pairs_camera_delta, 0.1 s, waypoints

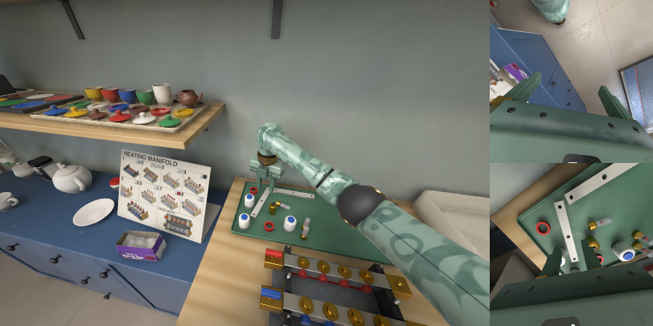R 78 89 626, 2 81 58, 88 27 -40, 38. L -477 243 189, -1 81 59, -80 34 -48, 110. Base. Head -6 36. Camera 1430, 0 -81 -59

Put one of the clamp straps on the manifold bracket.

R: position x=+1 y=+1 z=-1 rotation rx=+0.1 ry=+0.0 rz=+0.1 | L: position x=+1 y=+0 z=-2 rotation rx=+0.3 ry=+0.6 rz=+0.3 | base forward=+2 left=+2 turn_left=+0.9
